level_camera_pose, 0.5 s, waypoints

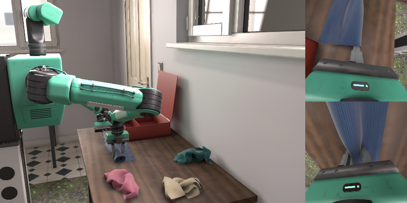R -190 599 1327, 0 100 0, 94 1 33, 36. L -283 598 1510, 21 77 -60, -94 0 -33, 0. Base. Camera 618, 0 23 97, 100 2 0
R452650582500600500594501533036 L429650627521577440406500467000 B500500500

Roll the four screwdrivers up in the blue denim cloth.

L432650622522577440406500467000
